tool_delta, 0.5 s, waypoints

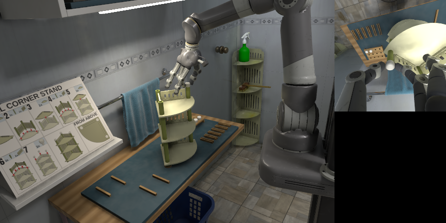R 59 422 1244, -15 97 22, -80 1 -61, 23, tips 0 -25 176, 30 94 176, 0 22 178, -30 100 175. Base. Camera 802, -4 42 91, 100 9 0

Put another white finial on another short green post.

R499500498500500501514t500493500i500526484m500507500r500518488 B500500500
